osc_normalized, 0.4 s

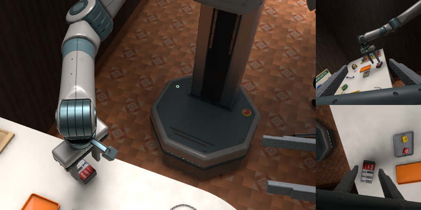R 779 -105 75, -4 -15 -99, 97 -25 0, 62. L 663 313 255, 28 -96 -7, -92 -25 -31, 128. Camera 1058 252 868, -55 -28 -79, -45 89 0

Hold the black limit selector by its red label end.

[-0.005, -0.032, -0.237, 0.000, 0.000, 0.000, 0.03, 0.000, 0.000, 0.000, 0.000, 0.000, 0.000, -1.00]
